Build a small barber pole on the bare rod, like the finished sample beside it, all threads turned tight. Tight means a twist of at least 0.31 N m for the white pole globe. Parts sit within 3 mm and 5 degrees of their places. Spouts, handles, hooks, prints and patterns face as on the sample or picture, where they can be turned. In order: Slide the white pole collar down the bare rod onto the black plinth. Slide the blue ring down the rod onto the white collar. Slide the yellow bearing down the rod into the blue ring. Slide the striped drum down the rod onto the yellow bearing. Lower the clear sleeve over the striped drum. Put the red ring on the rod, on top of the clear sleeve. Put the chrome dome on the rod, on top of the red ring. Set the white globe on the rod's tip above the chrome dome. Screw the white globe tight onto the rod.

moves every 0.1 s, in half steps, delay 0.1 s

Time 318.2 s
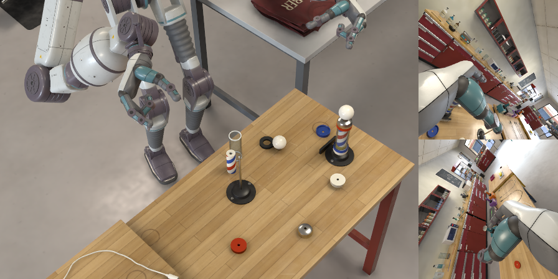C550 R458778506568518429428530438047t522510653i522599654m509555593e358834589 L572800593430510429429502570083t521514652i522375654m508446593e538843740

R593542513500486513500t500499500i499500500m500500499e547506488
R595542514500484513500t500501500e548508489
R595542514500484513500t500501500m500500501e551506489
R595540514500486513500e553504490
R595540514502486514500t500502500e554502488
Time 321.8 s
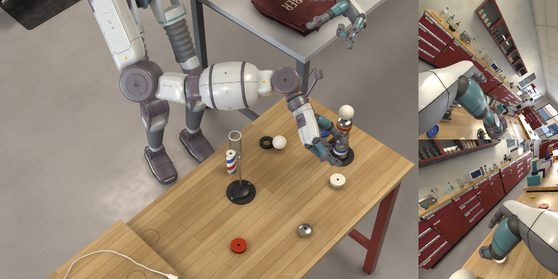C550 R575854527575560474467500406038t522518653i521598654m509555593e430832587 L572800593430510429429502570083t521514652i522375654m508446593e538843740

R499602502e505516524
R497590500e507512520
R497564500
R499538502
R499516502500500503500
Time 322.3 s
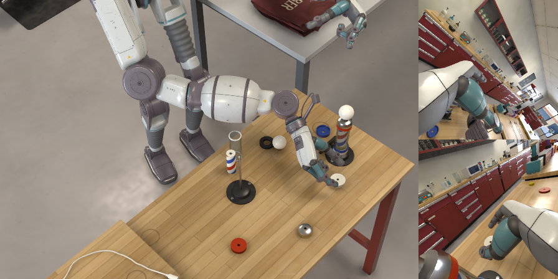C550 R575876527575560474467500406038t522518653i521598654m509555593e431836593 L572800593430510429429502570083t521514652i522375654m508446593e538843740

R500504500
R501498498500500500500
R500500500
R500502500
R500508500
R501514498
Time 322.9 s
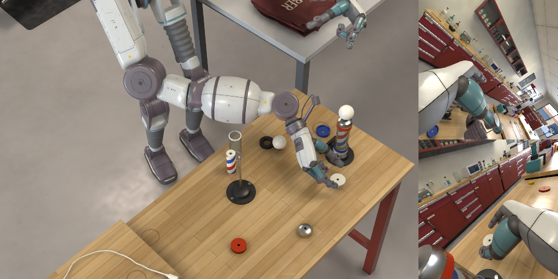C550 R575878527575561474467500406038t522518653i521598654m509555593e432836593 L572800593430510429429502570083t521514652i522375654m508446593e538843740

R501522498
R500528500t500502500i501498500
R500526500t500505500i501495500
R500516500
R500506500t500504500i500495500
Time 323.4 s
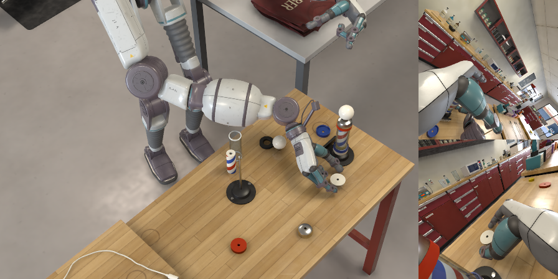C550 R575884527575561474467500406036t522519653i522597654m509555593e433837595 L572800593430510429429502570083t521514652i522375654m508446593e538843740

R499504502t500504500i500496500
Ri500496500
Rt500504500i500496500
Rt500504500i501496500
Rt500504500i501496500
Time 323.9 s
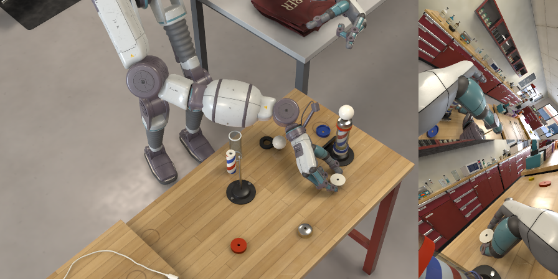C550 R575885527575561474467500406026t522525653i522590655m509555593e433837595 L572800593430510429429502570083t521514652i522375654m508446593e538843740

Rt500502500i500498500
Rt501508498i501491498m500500497
R500498500t501515497i502485497m500499496
R498488499t501517496i502483496e494496491
R496476499500498500500t501517497i502483497m500500496e487496485
R482456497500496500500m500500496e466500479
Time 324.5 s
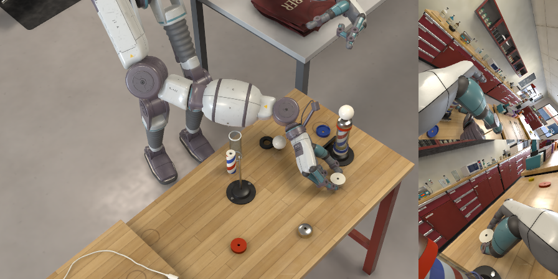C550 R575884527575561474467500406023t522527653i523587654m509554590e433837595 L572800593430510429429502570083t521514652i522375654m508446593e538843740

R465440496500492500500t501517497m500500496e443502472
R446428494500486500500t501518496i502483496m500500496e419498461
R430426492500482500500e400494454
R420430489500482500500t502518496m500500496e390488449
R417434490501482498500e388480449
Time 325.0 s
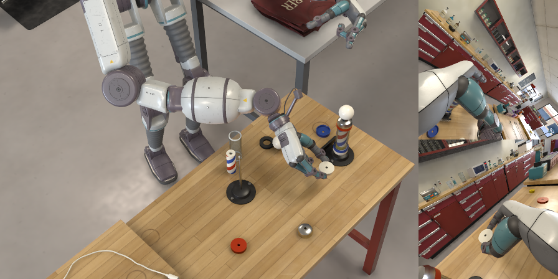C550 R562867526577561481477499403021t521529653i522587655m509554583e416836586 L572800593430510429429502570083t521514652i522375654m508446593e538843740

R414434490501480498500m500500497e386472451
R412438490500480500500e384464454
R409442491500480500500m500501498e386456455
R407442490500480500500e383448459
R406446488503480500500e384440461
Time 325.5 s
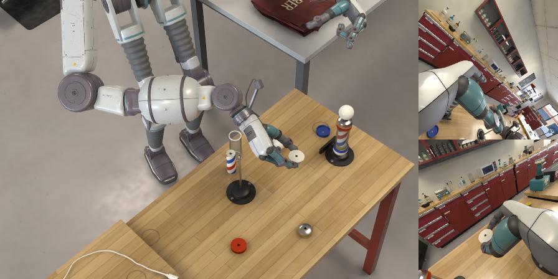C550 R538850524579561494493499400022t521529653i522587655m509555579e386828574 L572800593430510429429502570083t521514652i522375654m508446593e538843740

R404450490503480500500e384432467
R403454489500478500500e383426471
R403460489500480500500e386422478
R407472490500482500500e395426486
R419482491501484498500e412432493
